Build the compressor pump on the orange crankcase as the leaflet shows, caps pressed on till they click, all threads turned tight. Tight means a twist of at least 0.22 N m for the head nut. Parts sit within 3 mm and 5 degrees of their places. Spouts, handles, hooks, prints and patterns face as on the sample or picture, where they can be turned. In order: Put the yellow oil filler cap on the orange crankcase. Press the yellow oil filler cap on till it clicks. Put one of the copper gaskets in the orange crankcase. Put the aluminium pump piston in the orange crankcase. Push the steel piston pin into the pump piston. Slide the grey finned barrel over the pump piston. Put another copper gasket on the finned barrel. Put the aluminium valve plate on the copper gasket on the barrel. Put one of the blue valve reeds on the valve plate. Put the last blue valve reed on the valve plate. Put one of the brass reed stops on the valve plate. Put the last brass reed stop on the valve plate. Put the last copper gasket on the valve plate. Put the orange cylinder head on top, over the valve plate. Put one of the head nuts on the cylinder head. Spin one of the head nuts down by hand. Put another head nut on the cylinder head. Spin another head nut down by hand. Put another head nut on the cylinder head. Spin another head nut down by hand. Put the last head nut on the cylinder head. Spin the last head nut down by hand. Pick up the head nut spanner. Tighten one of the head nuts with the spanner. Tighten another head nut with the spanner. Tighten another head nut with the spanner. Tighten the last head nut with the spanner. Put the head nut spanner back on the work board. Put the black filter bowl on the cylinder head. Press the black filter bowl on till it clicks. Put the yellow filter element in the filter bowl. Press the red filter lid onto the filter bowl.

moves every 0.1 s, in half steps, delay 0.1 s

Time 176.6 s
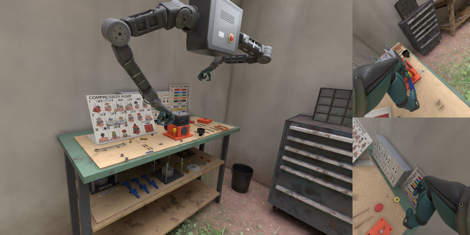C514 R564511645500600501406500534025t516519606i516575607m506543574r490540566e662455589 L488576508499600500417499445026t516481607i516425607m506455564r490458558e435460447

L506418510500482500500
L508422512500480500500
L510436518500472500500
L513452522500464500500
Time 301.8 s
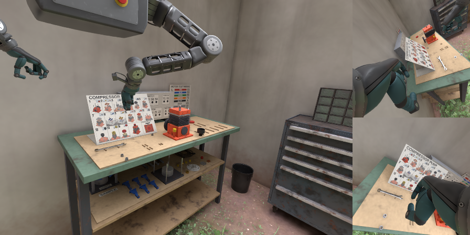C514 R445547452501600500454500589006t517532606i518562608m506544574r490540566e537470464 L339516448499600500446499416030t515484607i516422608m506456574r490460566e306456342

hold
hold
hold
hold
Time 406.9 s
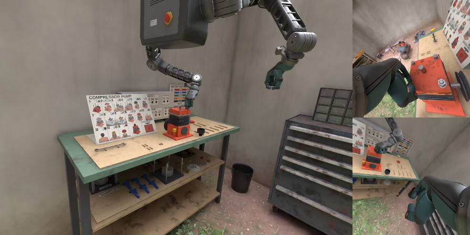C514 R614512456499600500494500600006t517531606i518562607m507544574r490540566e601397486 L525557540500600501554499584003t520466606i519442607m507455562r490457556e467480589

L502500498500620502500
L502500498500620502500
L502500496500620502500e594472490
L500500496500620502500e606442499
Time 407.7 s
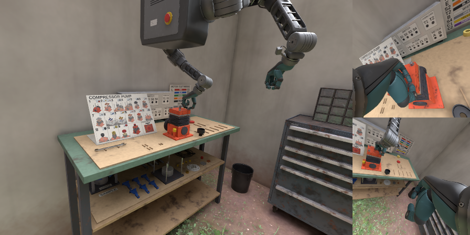C514 R614512456499600500494500600006t517531606i518562607m507544574r490540566e601398486 L525557540501600501586500448003t520466607i519442607m507455562r490457556e499468586

L496500498
hold
hold
Lt499497499i501503499
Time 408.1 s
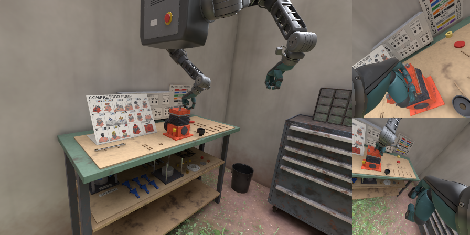C514 R614512456499600501494499600006t517531606i518562607m507544574r490540566e601397486 L525557540501600500578499437003t520467607i519442607m507455562r490457556e501466586

Lt500499500i500500501
Lt500502500i500498500
Lt500503500i499497500
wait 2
L500500498500476500500
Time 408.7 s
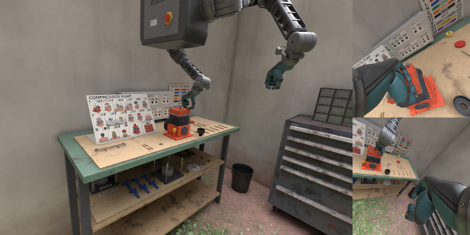C514 R614512455499600501494499600006t517531606i518562607m507544574r490540566e601397486 L525557540501600500577500437007t520469607i518440608m507455562r490457556e501466586

L502500498500434500500
L502500500500402500500t499499500i500499500m500501502r500501502
L502500500500388500500t498499500i500498500m500501506r500501505e443520519
L502500498500386500500m500502507r500502506
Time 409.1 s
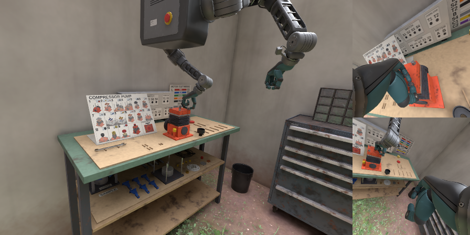C514 R614512455499600501494499600006t517531606i518562607m507544574r490540566e601398486 L525557540501600500596499471007t520470607i518439608m507455563r490458556e496469588

L502500500500388500500m500500506r500501505
L500500500500388500500m500500504r500501503
L500500500500388500500r500500502e411504524
L502500500500388500500m500500502r500500502
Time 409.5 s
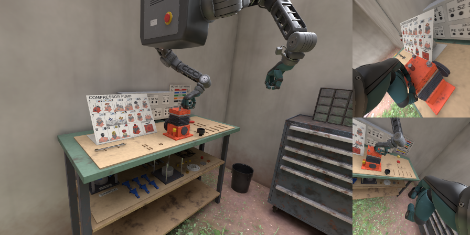C514 R614512455499600501494499600006t517531606i518562607m507544574r490540566e601397486 L525557540500600501587499548007t518469607i518438608m507457571r490460563e481472592

L502500500500388498500m499500502r500500502
L500502500500388498500
L500500500498388498500t499500499m500500502r500500501e396488509
L500500500498388500500
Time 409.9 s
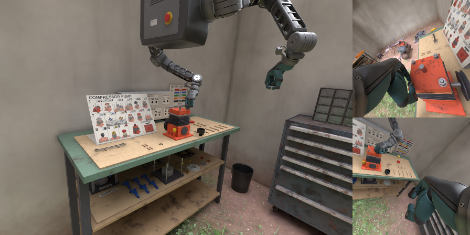C514 R614512455499600501494499600006t517531606i518562607m507544574r490540566e601397486 L525557540500600501527499596007t518469607i518438608m506457573r490460565e462472595

L500500502500390500500
L500500498500398498500
L500500498500408498500e419504474
L500500498498416498500
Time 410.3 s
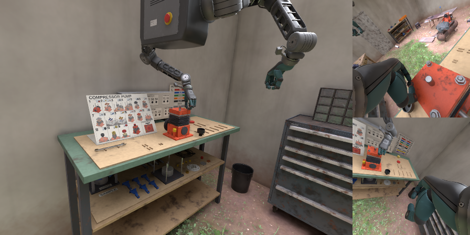C514 R614512456499600501494499600006t517531606i518562607m507544574r490540566e601397486 L525557541500600501445499584007t517469606i518438608m507457574r490460566e439470594

L500500498498420498500
L502500498500420498500
L500500498500418500500
L500500498500412500500
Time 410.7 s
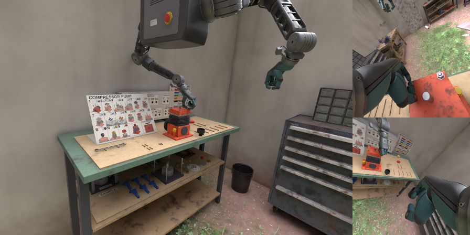C514 R614512456499600501494499600006t517531606i518562607m507544574r490540566e601397486 L525557541500600500409500540007t517469606i518438608m507457574r490460566e426475584

L500500500500404500500
L500500500500396500500
L500500500502388500500
L500500500502386500500
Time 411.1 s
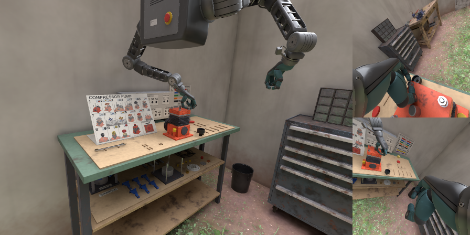C514 R614512455499600500494499600006t517531606i518562607m507544574r490540566e601397486 L525557541500600499401500483007t517469606i518438608m507457574r490460566e418484569

L500500498500384502500e516574348
L498500500500384502500
L500498498502386502500
L500500496502414502500t500499500e555540389
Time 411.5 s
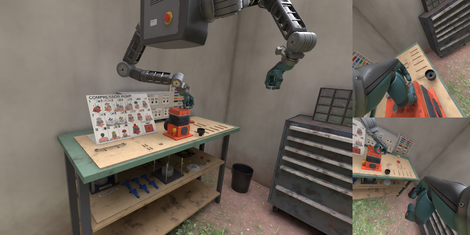C514 R614512456499600500494500600006t517531606i518562607m507544574r490540566e601397486 L524557542501600500452500412007t517469606i518438608m507457574r490460566e423501532

L502500496502456504500
hold
hold
hold
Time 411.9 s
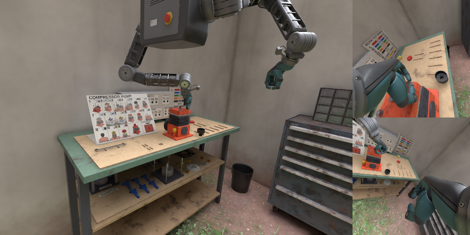C514 R614512455499600500494499600006t517531606i518562607m507544574r490540566e601398486 L523557541500600501480501402007t517469606i518438608m507457574r490460566e427503525

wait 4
L500500498
hold
hold
Li500501500
Lt500496500i500505500
hold
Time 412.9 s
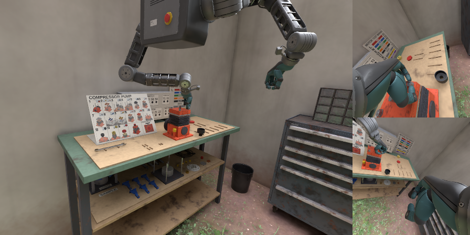C514 R614512455499600500494499600006t517531606i518562607m507544574r490540566e601398486 L523557541499600501479501402005t517468606i518439608m507457574r490460566e427504525

Lt500496500
L498500500t500500499i500502498m500500499
Lt501497498i501504497m500500497r500500498
Lt501495497i502506496r500500497
L500500500i501505497m500500497
Lt500495498i501506498m500500497r500500497
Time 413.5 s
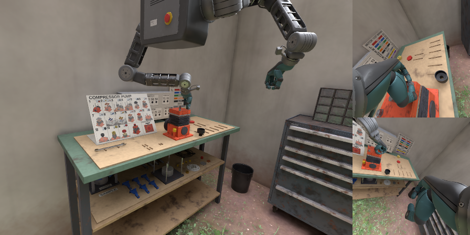C514 R614512455499600500494499600006t517531606i518562607m507544574r490540566e601398486 L523557541499600501479501402002t518466606i519440607m507457571r490460563e427503525

L502500500500530500500m500500497r500500497
L502500502500578500500m500500497
L500500502500612500500i501506497m500500497r500500497e442450643
L500500502500620500500
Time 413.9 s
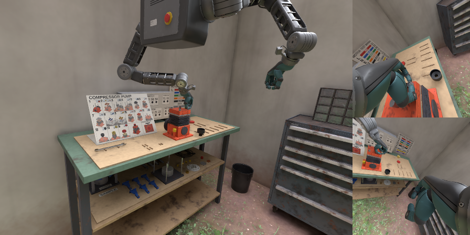C514 R614512455499600501494499600006t517531606i518562607m507544574r490540566e601397486 L524557541499600501448501415003t518466606i519441608m507457568r490460560e423501533

L502500500500620500500t500494497m500500497r500499497
L502500498498618500500e502422652
L500500498498614502500
L500500500498606502500m500499498r500499499
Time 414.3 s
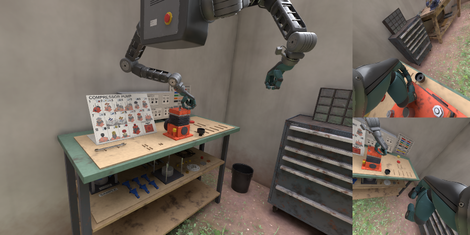C514 R614512455499600501494499600006t517531606i518562607m507544574r490540566e601398486 L525557541499600502402500482002t518466606i519441607m507457565r490459557e418488564

L500500502498600500500
L500500502496592500500
L502500502498586500500
L502500502498586500500
